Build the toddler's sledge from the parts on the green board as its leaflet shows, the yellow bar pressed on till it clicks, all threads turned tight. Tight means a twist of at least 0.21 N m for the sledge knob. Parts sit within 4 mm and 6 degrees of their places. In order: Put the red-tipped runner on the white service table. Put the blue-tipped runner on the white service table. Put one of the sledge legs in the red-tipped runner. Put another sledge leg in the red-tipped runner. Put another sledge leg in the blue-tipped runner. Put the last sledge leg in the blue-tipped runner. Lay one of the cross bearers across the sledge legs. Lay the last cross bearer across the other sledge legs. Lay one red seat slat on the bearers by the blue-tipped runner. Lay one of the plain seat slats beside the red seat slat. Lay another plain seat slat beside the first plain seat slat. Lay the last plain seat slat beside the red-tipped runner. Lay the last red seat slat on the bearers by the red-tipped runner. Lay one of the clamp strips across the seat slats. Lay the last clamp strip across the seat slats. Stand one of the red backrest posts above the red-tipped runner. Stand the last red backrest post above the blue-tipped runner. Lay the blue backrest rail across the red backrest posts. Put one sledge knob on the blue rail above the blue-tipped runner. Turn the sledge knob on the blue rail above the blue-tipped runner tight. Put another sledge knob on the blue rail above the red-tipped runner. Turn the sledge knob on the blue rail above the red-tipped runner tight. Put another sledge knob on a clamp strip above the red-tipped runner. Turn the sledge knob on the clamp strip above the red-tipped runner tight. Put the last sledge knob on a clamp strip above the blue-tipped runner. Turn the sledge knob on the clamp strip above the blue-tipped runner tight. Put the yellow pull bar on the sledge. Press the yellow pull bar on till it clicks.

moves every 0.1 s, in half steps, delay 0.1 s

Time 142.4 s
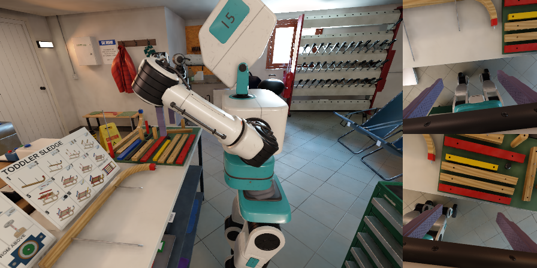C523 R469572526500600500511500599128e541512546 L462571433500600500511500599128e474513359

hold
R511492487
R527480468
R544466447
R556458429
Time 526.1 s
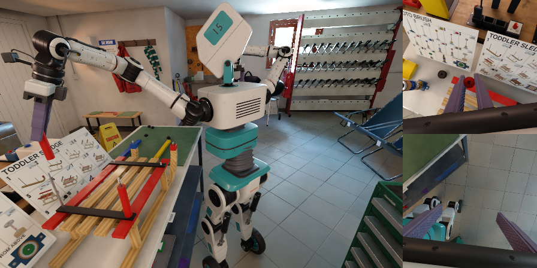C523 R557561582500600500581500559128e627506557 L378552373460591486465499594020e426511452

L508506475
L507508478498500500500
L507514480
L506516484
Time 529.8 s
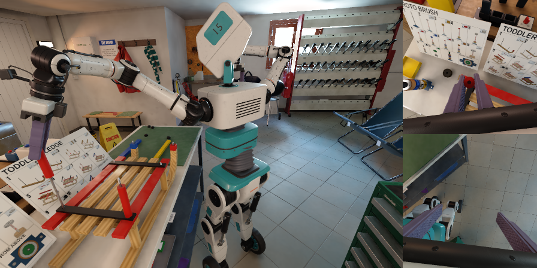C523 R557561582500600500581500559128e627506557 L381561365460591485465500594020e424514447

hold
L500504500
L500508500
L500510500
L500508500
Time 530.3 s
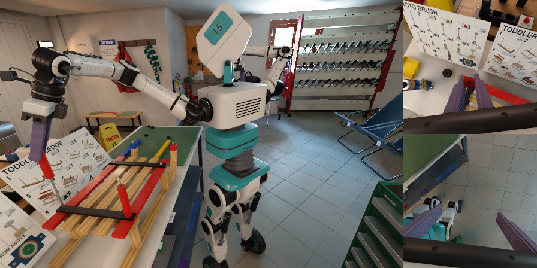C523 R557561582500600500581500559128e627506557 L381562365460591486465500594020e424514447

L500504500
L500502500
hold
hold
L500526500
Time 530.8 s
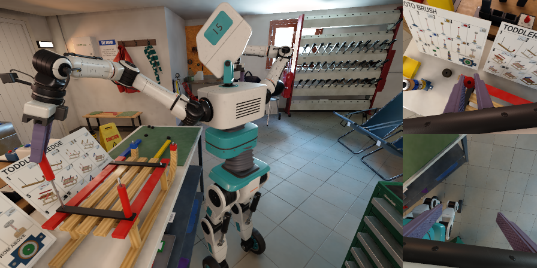C523 R557561582500600500581500559128e627506557 L381563365460591486465500594020e424514447

L500552500
L500566498
L500568500
L500570500
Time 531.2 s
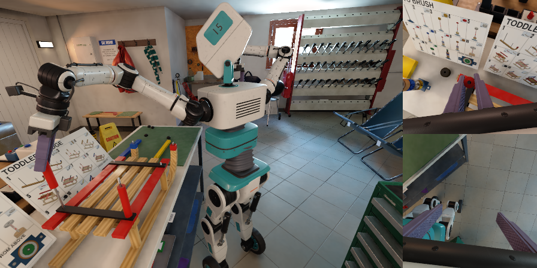C523 R557561582500600500581500559128e627506557 L381572365460591485465500594020e422517448

L500568500
L502558500e494510501
L502546500e498504500
L500530502
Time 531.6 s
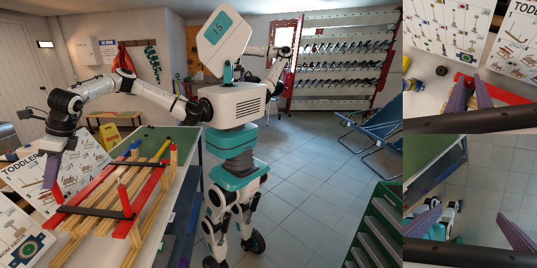C523 R557561582500600500581500559128e627506557 L381587365460591485465500594020e420521449

L500518502
L500508500
hold
hold
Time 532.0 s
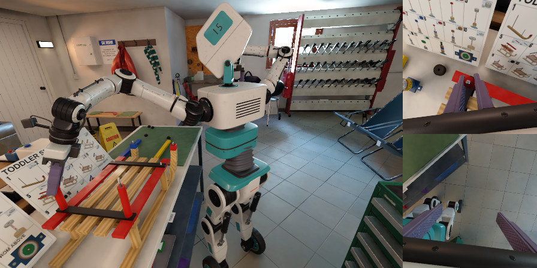C523 R557561582500600500581500559128e627506557 L381592365460591485465500594020e419522448

hold
hold
L500500500500500500518
hold
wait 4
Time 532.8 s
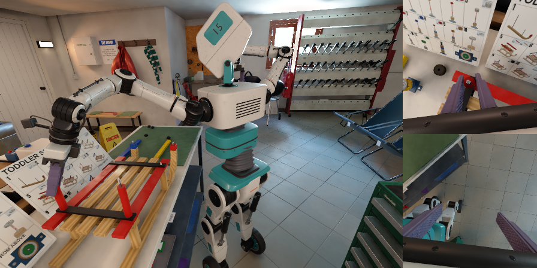C523 R557561582500600500581500559128e627506557 L381592365460591486465500594037e419522448

L500494502
L509470504
L518442508
L523432509
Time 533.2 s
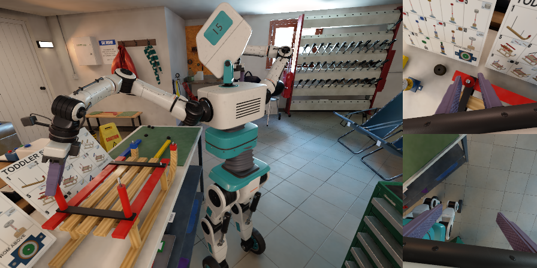C523 R557561582500600500581500559128e627506557 L382587365460591485465500594038e420520450

L520440507
L511466503
L502490501
L500500500
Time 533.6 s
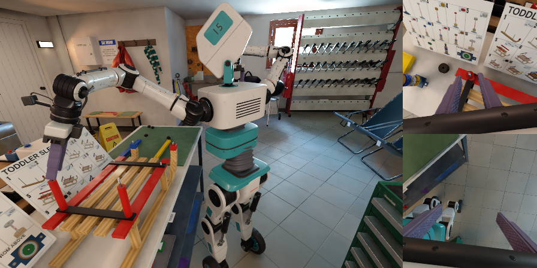C523 R557561582500600500581500559128e627506557 L386577367460591485465500594038e422518451

hold
L500496502
L497474515500506500500
L494454536501514498500
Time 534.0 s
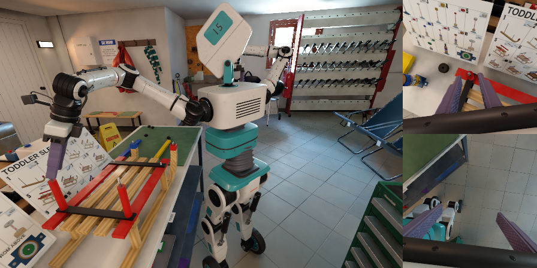C523 R557561582500600500581500559128e627506557 L386576367460591486466500594038e422517451

L490470577502526493500
L486498611502538491500e518488564
L485520623502544489500e520494573
L487532623502546489500
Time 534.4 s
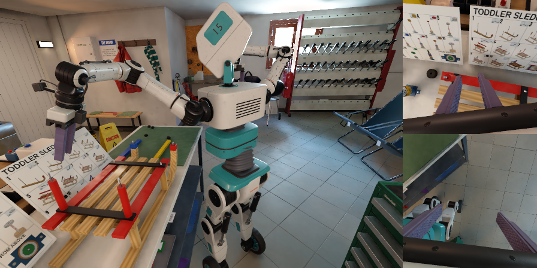C523 R557561582500600500581500559128e627506557 L384572386463593495489500599038e425514460

L488538620500546492500
L490540620500544492500
L488540620500544490500
L488540618500544490500
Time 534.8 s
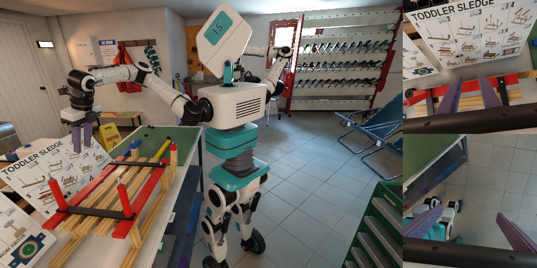C523 R557561582500600500581500559128e627506557 L381580413470595507523501597038e429517477

L490540618498544490500e527516559
L490538618498544490500
L489538616496544493500
L487540616496542493500
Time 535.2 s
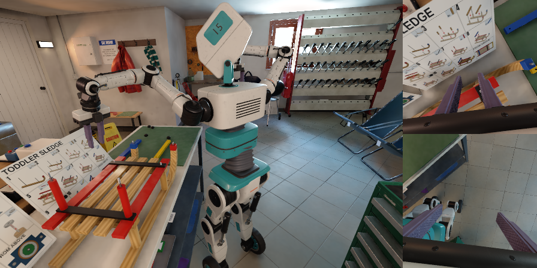C523 R557561582500600500581500559128e627506557 L379589440480597513555500584038e435521491

L487540616496542493500
L489540614494544493500
L489538614495544495500e525526537
L489538614495544495500e524524531
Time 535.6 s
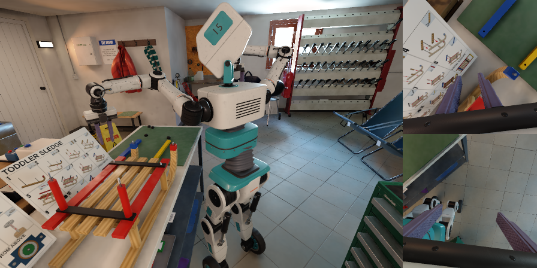C523 R557561582500600500581500559128e627506557 L376599469491599513582500557038e443530504

L489538614493544496500e520532530
L487540614493544498500e517534527
L486540612493542498500e511532520
L486540612493542498500e506534515
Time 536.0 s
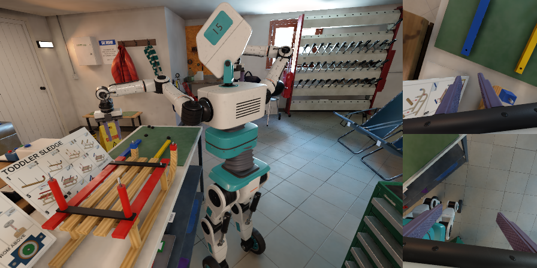C523 R557561582500600500581500559128e627506557 L374607491497600509595500530038e446536509

L486542611494544499500e498538511
L485548609494542499500e493544506
L484560603494538501500e484546500
L484568588494534501500
